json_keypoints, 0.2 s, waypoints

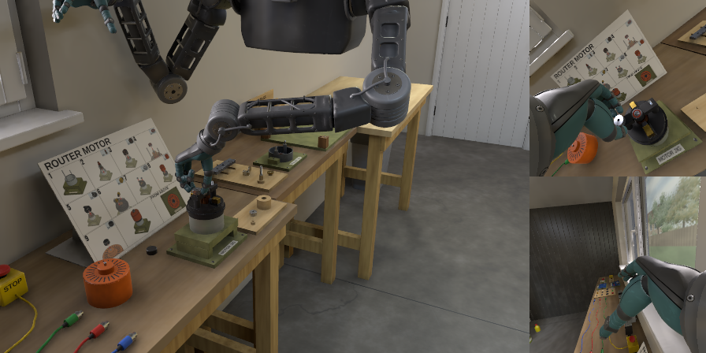R 475 -318 1425, 56 55 -62, 83 -40 39, 96, tips 15 -12 123, 21 106 124, 4 106 125, -13 107 122. L 416 -85 1028, 0 0 -100, 4 100 0, 26, tips 15 -26 124, 23 -68 125, 7 -67 125, -10 -41 66. Base. Camera 1327 596 1548, -81 -43 -40, -47 88 -1
{"right": {"points": [407.8, -384.0, 1499.3, 426.9, -294.6, 1402.3, 523.0, -340.9, 1447.9], "thumb": [15.0, -12.0, 123.1], "index": [21.1, 105.7, 124.2], "middle": [4.0, 106.3, 125.3], "ring": [-12.5, 106.7, 121.6]}, "left": {"points": [416.5, -85.7, 1147.9, 417.4, -62.2, 1028.0, 415.4, -108.3, 1027.8], "thumb": [15.2, -26.4, 124.1], "index": [23.4, -67.7, 125.4], "middle": [6.5, -67.4, 124.9], "ring": [-9.8, -40.7, 65.9]}, "base": [0.0, 0.0, 0.000]}

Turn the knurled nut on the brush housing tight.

{"right": {"points": [407.8, -384.1, 1499.6, 427.0, -294.8, 1402.5, 523.0, -341.1, 1448.3], "thumb": [14.9, -12.0, 123.1]}, "left": {"points": [417.1, -86.5, 1147.9, 409.1, -64.4, 1028.0, 424.5, -107.9, 1027.8], "thumb": [15.1, -26.5, 124.1], "index": [23.3, -67.5, 125.3], "middle": [6.5, -67.2, 124.9], "ring": [-9.8, -40.7, 66.0]}}
